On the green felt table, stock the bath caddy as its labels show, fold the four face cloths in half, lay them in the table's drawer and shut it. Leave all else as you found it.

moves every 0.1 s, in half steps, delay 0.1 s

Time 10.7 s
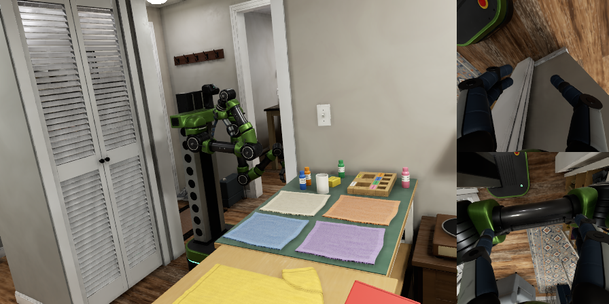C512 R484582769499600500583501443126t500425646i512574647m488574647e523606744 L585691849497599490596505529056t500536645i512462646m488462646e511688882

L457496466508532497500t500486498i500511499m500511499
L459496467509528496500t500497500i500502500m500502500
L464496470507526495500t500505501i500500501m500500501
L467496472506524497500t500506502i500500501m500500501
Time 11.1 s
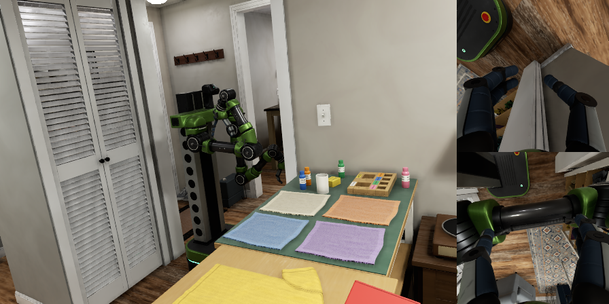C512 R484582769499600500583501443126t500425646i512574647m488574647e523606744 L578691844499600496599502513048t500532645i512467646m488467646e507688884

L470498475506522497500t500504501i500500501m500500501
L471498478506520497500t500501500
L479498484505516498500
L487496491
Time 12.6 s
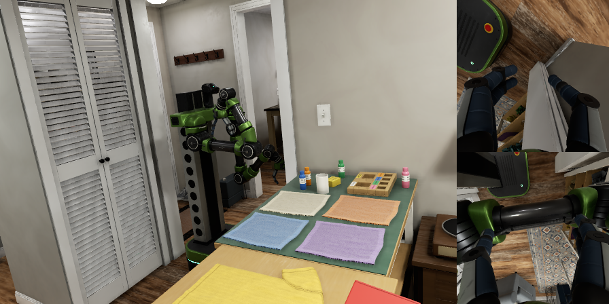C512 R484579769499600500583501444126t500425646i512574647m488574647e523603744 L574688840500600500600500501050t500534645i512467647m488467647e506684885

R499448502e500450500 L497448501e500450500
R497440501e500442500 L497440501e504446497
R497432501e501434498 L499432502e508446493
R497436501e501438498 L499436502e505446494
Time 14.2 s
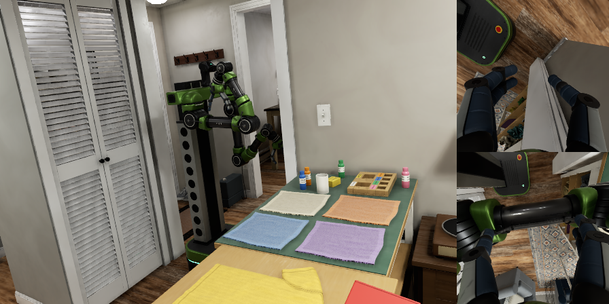C512 R484541769499600500582501443126t500425646i512574647m488574647e523565744 L574650840500600500600500501050t500534645i512467647m488467647e507648884

R497446501e500448500 L497446501e500446500
R497448501e498450499 L499446502e500446500
R497446501e498448499 L499444502e501446498
R497446501e500448500 L499446502e500446500
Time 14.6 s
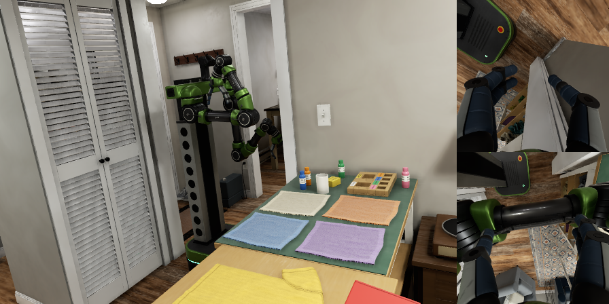C512 R484532769499600500583501443126t500425646i512574647m488574647e523556744 L574641840500600500600500501050t500534645i512467647m488467647e507639884

R499444502e500446500 L499444502e501446498
R499444502e500446500 L497444501e501446498
R499446502e500448500 L498446499e500446500
R497444501e500446500 L498444499e501446498
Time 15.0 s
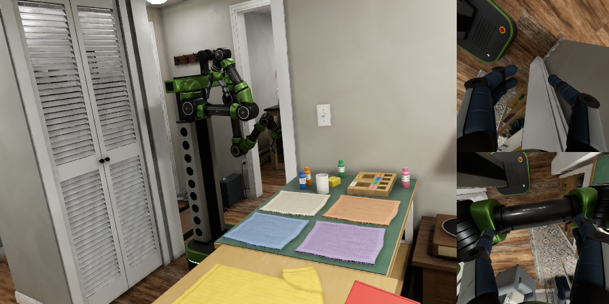C512 R484523769499600500582501443126t500425646i512574647m488574647e523546744 L574632840500600500600500501050t500534645i512467647m488467647e507630884

R497444501e500446500 L499444502e501446498
R496446503e500448500 L499444502e501446498
R496446503e500448500 L499444502e500446500
R496446503e500448500 L499446502e500444500
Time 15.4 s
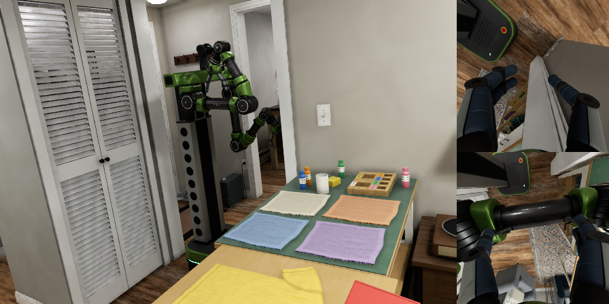C512 R484513769499600500582501443126t500425646i512574647m488574647e523537744 L574621840500600500600500501050t500534645i512467647m488467647e507621884

R497444501e500448500 L497446501e500444500
R499446502e500448500 L497446501e500446500
R499446502e500450500 L497446501e500446500
R499448502e500450500 L499446502e500446500
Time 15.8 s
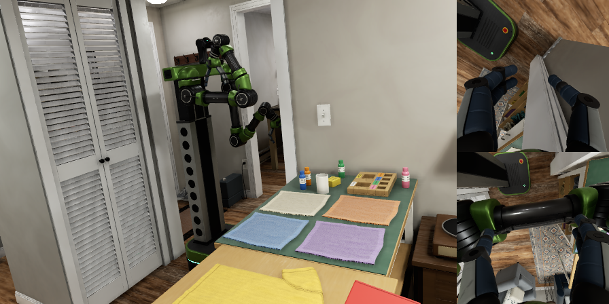C512 R484504769499600500582501443126t500425646i512574647m488574647e523528744 L574613840500600500600500501050t500534645i512467647m488467647e507612884

R497452501e498454499 L499452502e496446503
R497458501e498462499 L499458502e495448506
R497468501e498470499 L498468499e495458504
R497476501 L498476499e499472502
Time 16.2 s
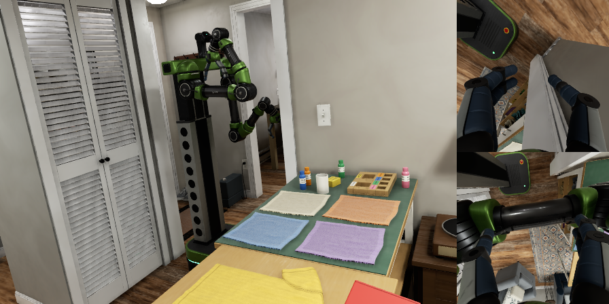C512 R484497769499600500582501443126t500425646i512574647m488574647e523521744 L574606840500600500600500501050t500534645i512467647m488467647e506603885

hold
L499492502
hold
hold
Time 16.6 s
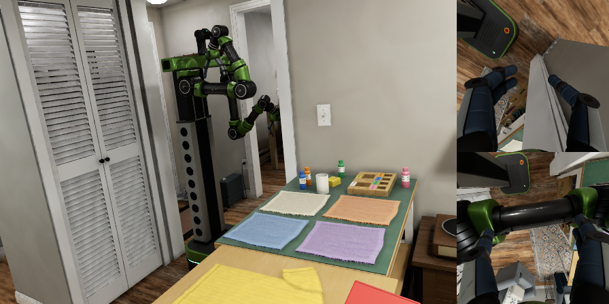C512 R484495769499600500583501443126t500425646i512574647m488574647e523520744 L574604840500600500600500501050t500534645i512467647m488467647e506601885

hold
hold
B500497500
B501490500
B501481500
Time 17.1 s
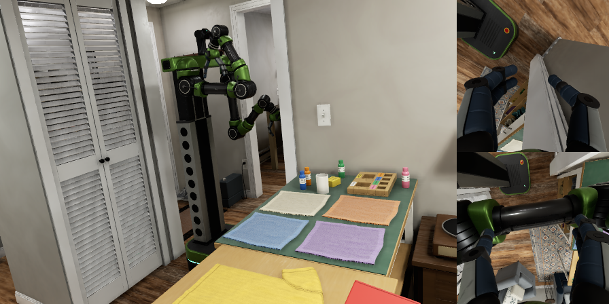C512 R483495768499600500583501444126t500425646i512574647m488574647e522520742 L573604838499600500600501501050t500534645i512467647m488467647e505601883

B502472500
B502464500
B503457500
B503451500
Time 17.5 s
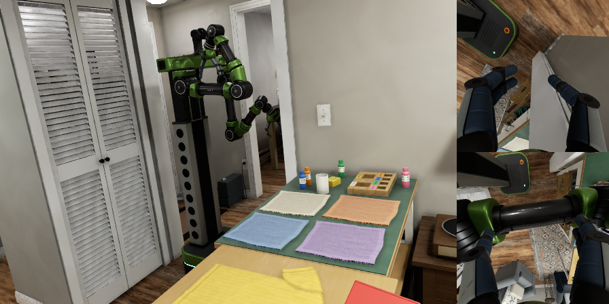C512 R476495755499600500582501443126t500425646i512574647m488574647e514520729 L565604825500600500600500501050t500534645i512467647m488467647e497601871

B504446500
B504441500
B504437500
B504435500
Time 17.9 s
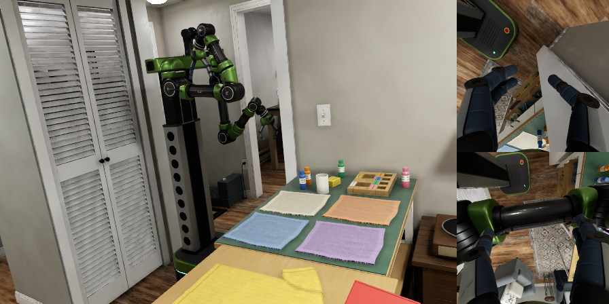C512 R463495733499600500583501444126t500425646i512574647m488574647e502520707 L553604804499600500600501501050t500534645i512467647m488467647e484601848

B504433500
B504433500
B504434500
B504436500
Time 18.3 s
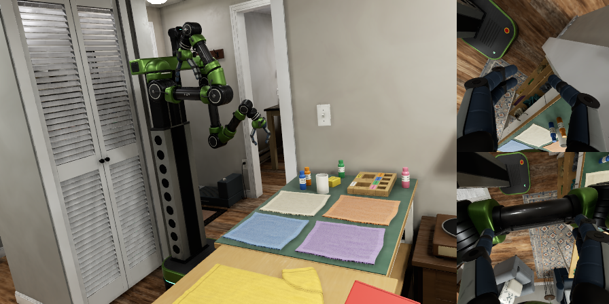C512 R447495707499600500583501444126t500425646i512574647m488574647e486520682 L537604778500600500600500501050t500534645i512467647m488467647e469601823

B504438500
B504442500
B503447500
R502502501 B502451498
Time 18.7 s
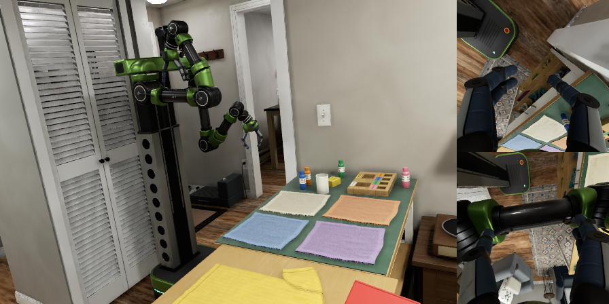C512 R434494689500600500583500444126t500425646i512574647m488574647e473520659 L524603759500600499600500501050t500534645i512467647m488467647e456601801

B502459499
R503508472 B503467500
B502476501
B501485501
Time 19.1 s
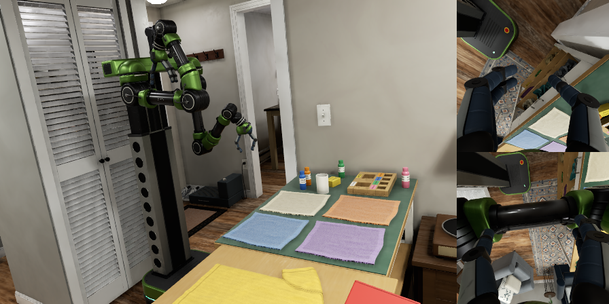C512 R425495670500600501582501443126t500425646i512574647m488574647e463521644 L515603741500600501600500501050t500534645i512467647m488467647e449601787

B500494500
hold
hold
hold
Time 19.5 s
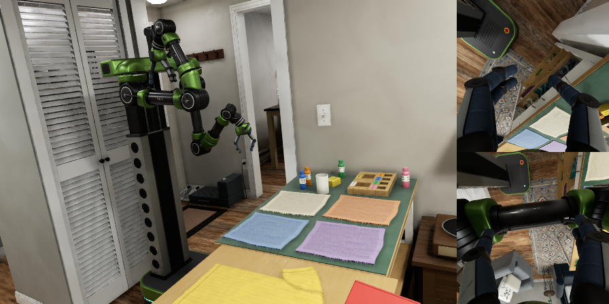C512 R425494673500600500583500444126t500425646i512574647m488574647e463521643 L515603743500600499600500501050t500534645i512467647m488467647e448601786

hold
hold
hold
hold
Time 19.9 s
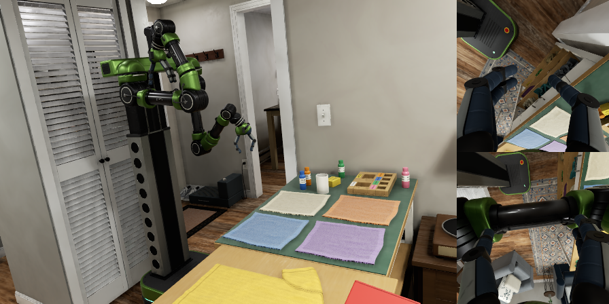C512 R425495671500600500582501443126t500425646i512574647m488574647e462521642 L515603741500600500600500501050t500534645i512467647m488467647e448601786

hold
hold
hold
hold
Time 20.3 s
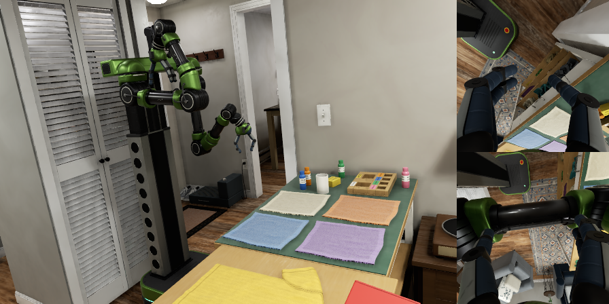C512 R425494671500600500582500443126t500425646i512574647m488574647e462521643 L515603742500600500600500501050t500534645i512467647m488467647e448601786

hold
hold
B503500500
B509500501
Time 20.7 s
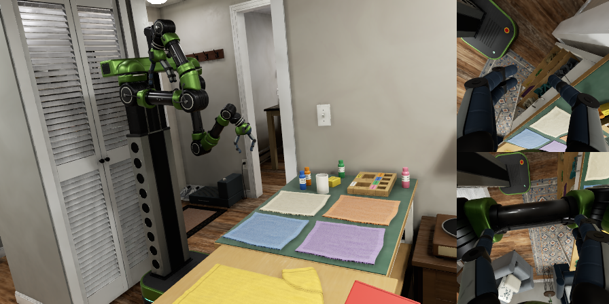C512 R425494671500600500582500443126t500425646i512574647m488574647e463521642 L515603742500600500600500501050t500534645i512467647m488467647e449601785

B517500501
B525500501
B533500502
B539500503
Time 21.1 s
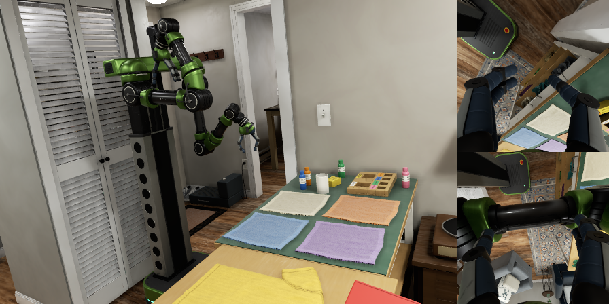C512 R434494666500600500583500444126t500425646i512574647m488574647e472521637 L524603736500600500600500501050t500534645i512467647m488467647e457601779

B545500503
B549499503
B553499503
B555500503
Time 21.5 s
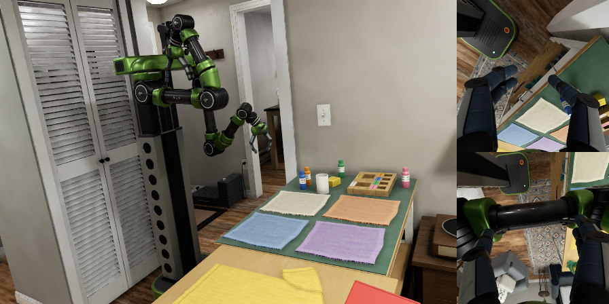C512 R455494652500600500583500445126t500425646i512574647m488574647e490521625 L544603724500600500600500502050t500534645i512467647m488467647e474601768

B557500503
B557500503
B556500504
B556500505
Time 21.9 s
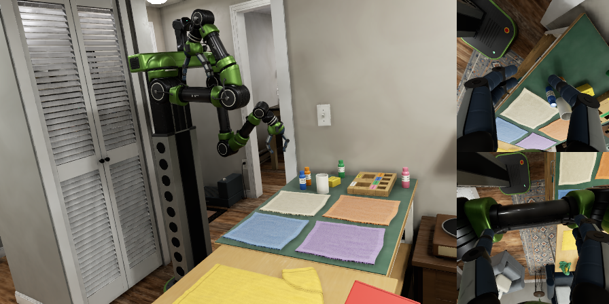C512 R476494641499600500584501445126t500425646i512574647m488574647e511521611 L564604713499600500600501503050t500534645i512467647m488467647e494601755

B552500503
B546499502
B540499502
B534499502
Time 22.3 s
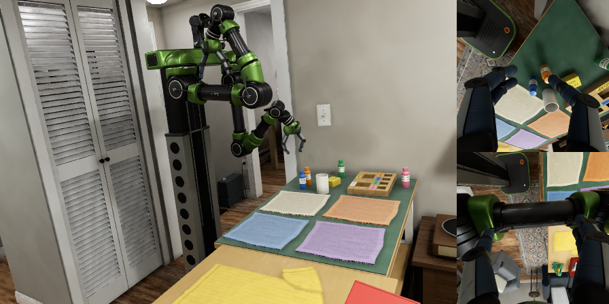C512 R494495627499600500584501446126t500425646i512574647m488574647e528520597 L581603700500600500600500504050t500534645i512467647m488467647e511601744

B528500502
B521500501
B513500501
hold
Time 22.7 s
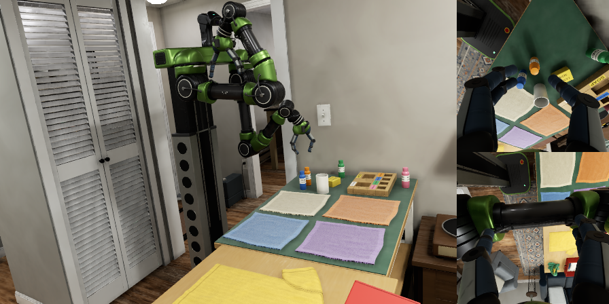C512 R502495623499600500585501447126t500425646i512574647m488574647e537520593 L589604697499600500600501505050t500534645i512467647m488467647e519601739

hold
hold
hold
hold
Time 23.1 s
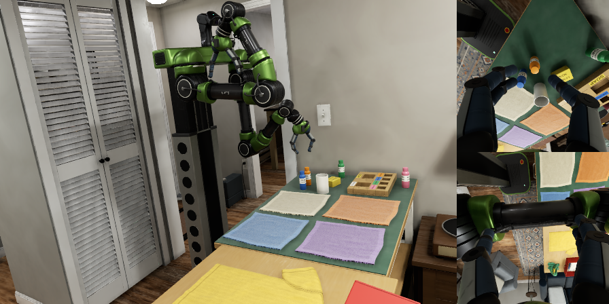C512 R500494624500600500584500447126t500425646i512574647m488574647e537520593 L588603697500600500600500504050t500534645i512467647m488467647e519601739

R504504493
hold
hold
hold
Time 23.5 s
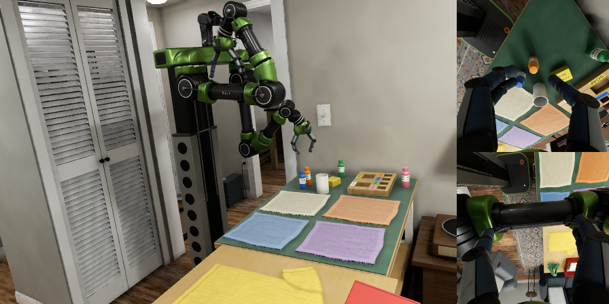C512 R502495623499600500585501447126t500425646i512574647m488574647e537520593 L589604697499600500600501505050t500534645i512467647m488467647e519601739

hold
hold
hold
R495502497 L500512491t500499500i500501499m500501499
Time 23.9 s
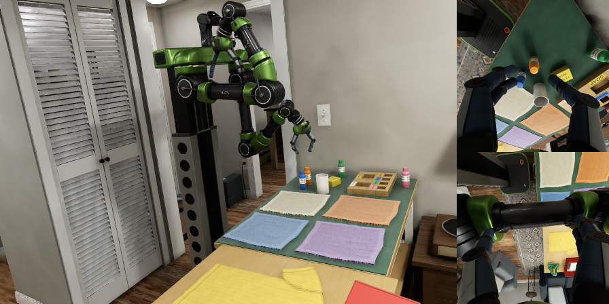C512 R501494623499600500585501447126t500425646i512574647m488574647e537520593 L588604697500600500600500504050t500534645i512467647m488467647e519601739

L502524483500498500500t500499500
L504538475500496500500t500496499i500504499m500504499
L504548471501494498500t500497500i500503500m500503500
L505558473501494498500t500492498i500506499m500506499
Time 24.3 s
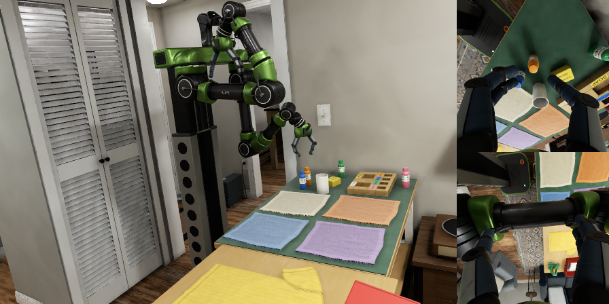C512 R501494624499600500585501447126t500425646i512574647m488574647e537520593 L589609694500600500600500506044t500531645i512470646m488470646e519601739

L505566478501494498500t500498500i500502500m500502500
L501570485t500496500i500503500m500503500
L499568493t500492498i500507499m500507499
L496560498t500499500i500501500m500501500
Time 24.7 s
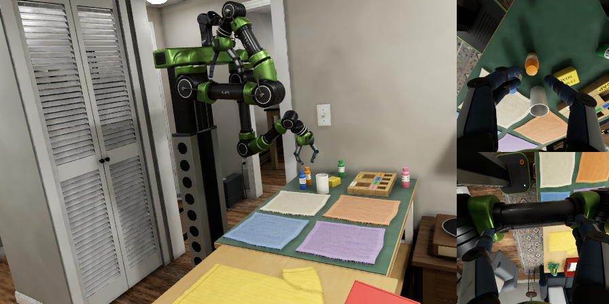C512 R501494624499600500585501447126t500425646i512574647m488574647e537520593 L590621691500600501600500509031t500523644i512476646m488476646e516601742

L496548498t500503501i500498501m500499501
L496532498i500497501m500497501
L496516498
hold
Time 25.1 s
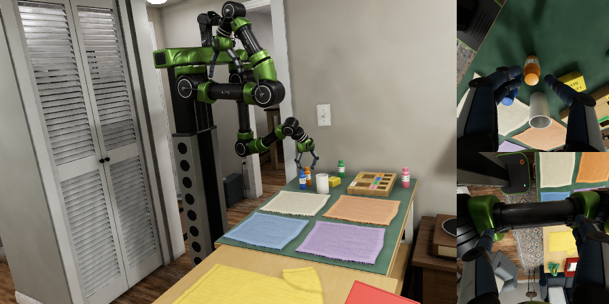C512 R501494624499600500585501447126t500425646i512574647m488574647e537520593 L590626691500600500600500509037t500528645i512474646m488474646e514601744

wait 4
L495502497
hold
hold
hold
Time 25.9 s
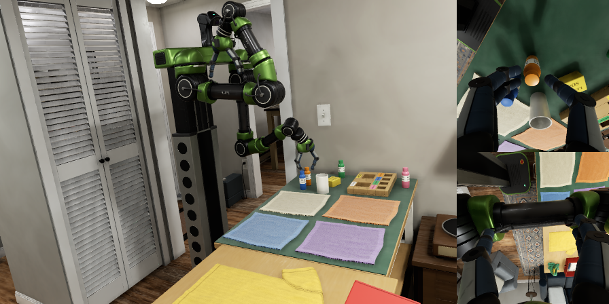C512 R501494624499600500585501447126t500425646i512574647m488574647e537520593 L590626691500600500600500509037t500528645i512474646m488474646e514601744

Lt500496500i500504500m500504500
L496500498t500489500i500512500m500512500
Lt500489500
Lt500492500
Lt500497499i500503499m500503499
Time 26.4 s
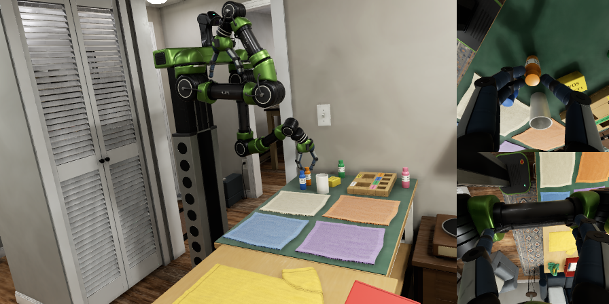C512 R501494624499600500585501447126t500425646i512574647m488574647e537520593 L590626691500600500600500509018t500518645i512483647m488483647e514601744

Lt500494497i500505498m500504498
Lt500492496i500507497m500506497
Lt500492497m500505498
Li500507498
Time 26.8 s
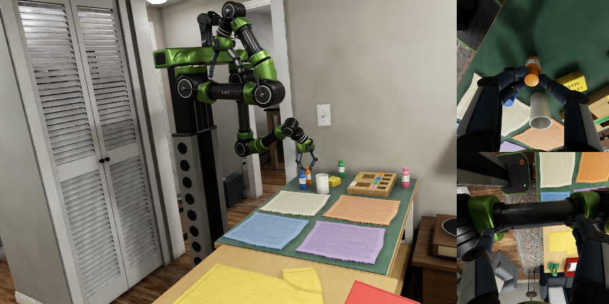C512 R501494624499600500585501447126t500425646i512574647m488574647e537520593 L590626691500600500600500509014t500516644i512484646m488486646e514601744

Lt500495499i500506498m500504499
Lm500503499
hold
hold
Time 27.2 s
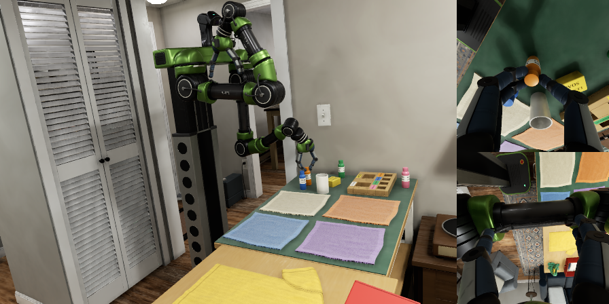C512 R501494624499600500585501447126t500425646i512574647m488574647e537520593 L590626691500600500600500509015t500516645i512484646m488485646e514601744

L496486498
L496470498
L500454496499498502500
L505444496
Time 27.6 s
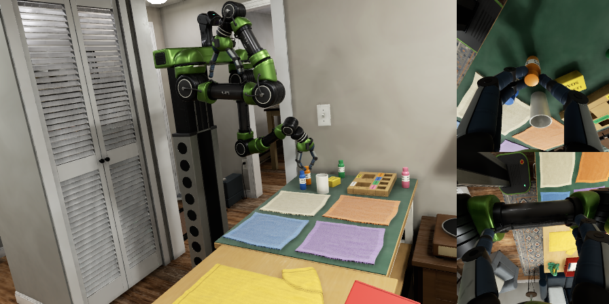C512 R501494624499600500585501447126t500425646i512574647m488574647e537520593 L590623691500600500600500509015t500516645i512484646m488485646e515601743

L520442492
L534442491500500500500t500492497i500507497m500505498
L552448487t500491497i500508497m500506498
L566454485
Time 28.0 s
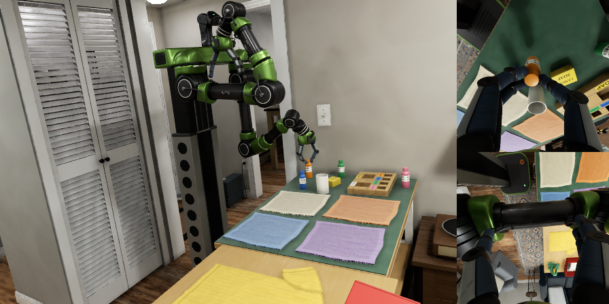C512 R501494624499600500585501447126t500425646i512574647m488574647e537520593 L594614690499600500600501510014t500516645i512484646m488486646e522601736

L579466483
L589476481501498498500
L594486479501494498500
L599492479501490498500
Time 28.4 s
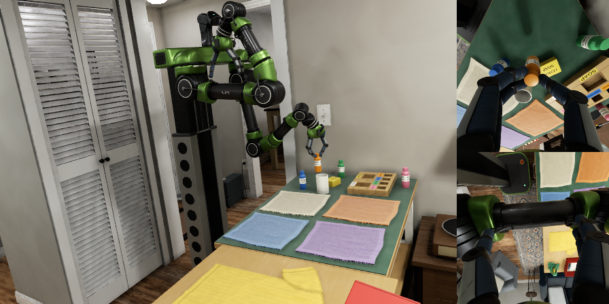C512 R501494624499600500585501447126t500425646i512574647m488574647e537520593 L610608687499600500599501511014t500516645i512484646m488486646e534599727

L603498479500488500500
L606500479500488500500
L607500477498488499500
L607500477499488497500
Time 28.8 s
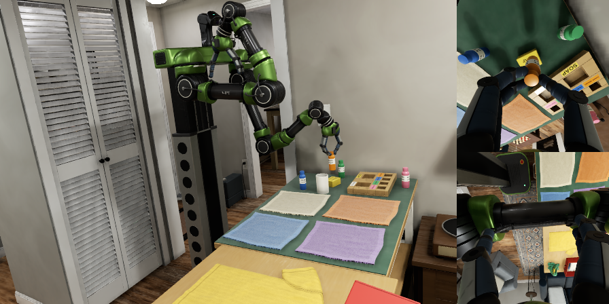C512 R501494624499600500585501447126t500425646i512574647m488574647e537520593 L628608683499600500598501517014t500516645i512484646m488486646e548595719

L607500477499486497500
L607500477501486498500
L606500479501486498500
L604502478501488498500
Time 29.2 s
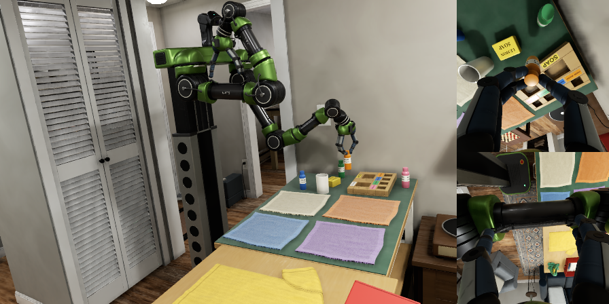C512 R501494624499600500585501447126t500425646i512574647m488574647e537520593 L644608680499600500597501524014t500516645i512484646m488486646e561588713

L600502478499488497500
L597502478499488497500
L592502480499488497500
L587504480499490497500
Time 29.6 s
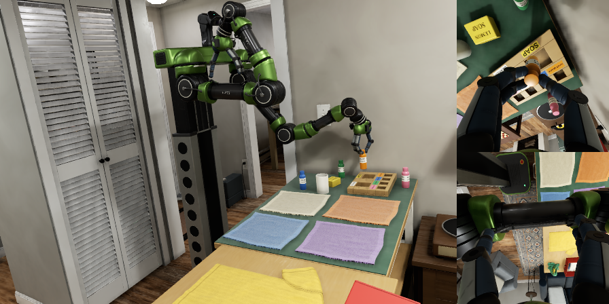C512 R501494624499600500585501447126t500425646i512574647m488574647e537520593 L662608677499600500595501531014t500516645i512484646m488486646e573578708

L580510481
L573518482
L562528485
L552532487
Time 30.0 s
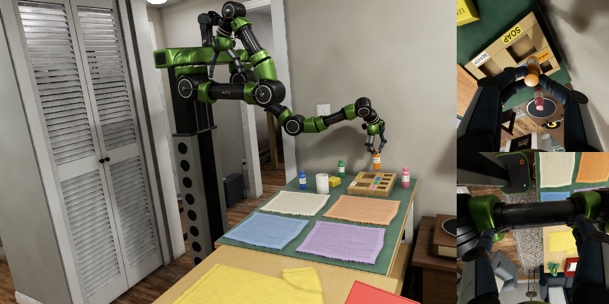C512 R501494624499600500585501447126t500425646i512574647m488574647e537520593 L677611673500600500594500535014t500516645i512484646m488486646e583567705

L542532488
L532528490
L519518494
hold
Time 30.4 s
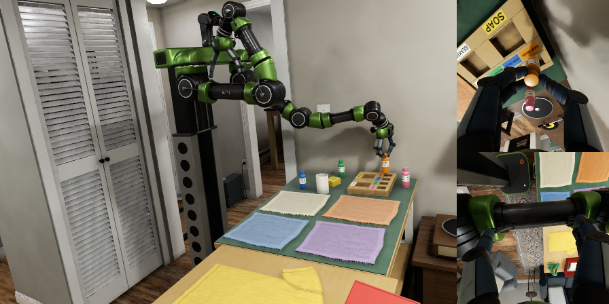C512 R501494624499600500585501447126t500425646i512574647m488574647e537520593 L684616672500600500594500535014t500516645i512484646m488486646e588560703

hold
L496500500
hold
hold
L498500499501500503500
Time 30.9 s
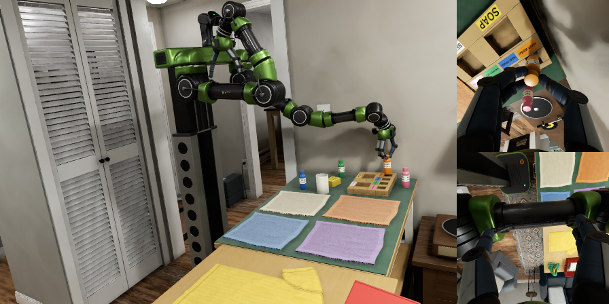C512 R501494624499600500585501447126t500425646i512574647m488574647e537520593 L685617671500600500594500535014t500516645i512484646m488486646e589559703

L504502502503498504500
L507502504502498505500
L504504502
L499506502501500503500
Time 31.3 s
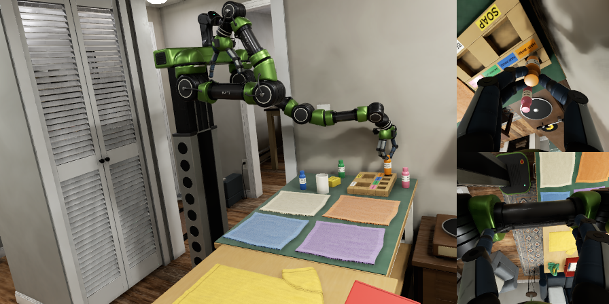C512 R501494624499600500585501447126t500425646i512574647m488574647e537520593 L686617672498600501594502535014t500516645i512484646m488486646e592554702

L495508502
L495510502
L493512501
L493512501
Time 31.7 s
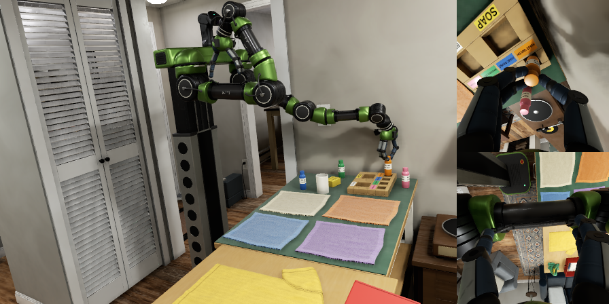C512 R501494624499600500585501447126t500425646i512574647m488574647e537520593 L686619672497600501593503535014t500516645i512484646m488486646e592553701

L493512501
L493512501
L493512501
L493512501
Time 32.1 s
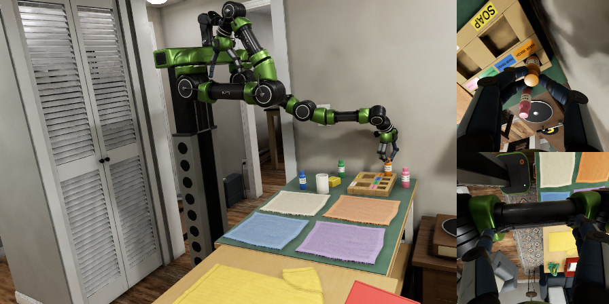C512 R501494624499600500585501447126t500425646i512574647m488574647e537520593 L686622672497600501594503535014t500516645i512484646m488486646e593553701

L493512501
L492510503
L492510503
L492508503
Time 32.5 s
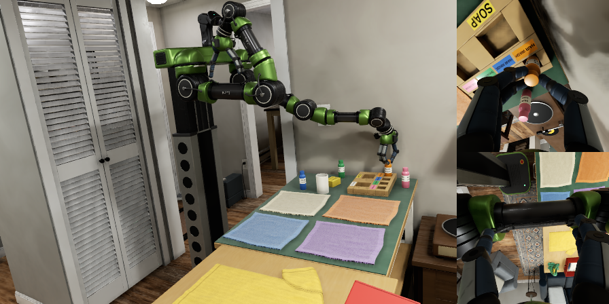C512 R501494624499600500585501447126t500425646i512574647m488574647e537520593 L686624672497600501593503535014t500516645i512484646m488486646e593552701

L492508503
L490508502
R494502499 L492496503
hold
